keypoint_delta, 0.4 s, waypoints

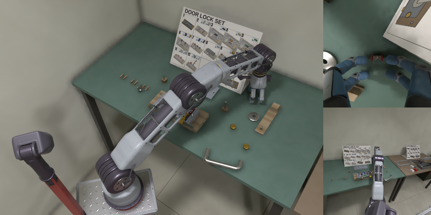R 329 1133 967, 0 100 0, 12 0 99, 35, tips 19 -26 130, 18 26 130, -18 26 130, -18 -26 131. Base. Camera 1143, -8 77 63, 100 10 0

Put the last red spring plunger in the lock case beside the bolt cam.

R500500500503500524497500476t500513500i500487500m500487500r500514500 B500500500
